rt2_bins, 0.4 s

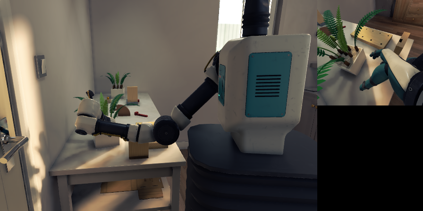R 553 -313 884, 46 -47 -75, -82 -55 -16, 96, tips 15 -11 123, 24 105 124, 6 105 126, -10 40 66, -22 39 60. Base. Camera 202 618 1269, 9 -96 -26, -100 -10 1

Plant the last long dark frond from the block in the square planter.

0 130 138 122 145 117 147 0 128 128 128 128 128 128 128 128 128 128 128 128 128 128 128 128 128 128
